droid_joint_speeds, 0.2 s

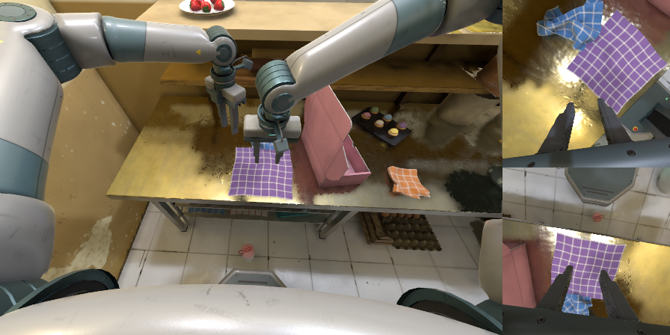R joints 116 16 -117 124 92 -62 103, 482 -27 227, 15 0 -99, -1 100 0, 51. L joints 100 26 -104 95 -82 80 27, 627 107 217, 0 0 -100, -65 -76 0, 43. Torso joints 777. Base. Head 3 54. Camera 129 4 672, 58 3 -81, 5 -100 0

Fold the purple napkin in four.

[-0.20, -0.09, -0.13, 0.02, -0.38, 0.05, 0.27, 0.61, -0.17, -0.21, -0.05, -0.28, -0.06, -0.09, 0.38, 0.66, 0.000, 0.000, 0.000, 0.00, 0.00, 0.00]
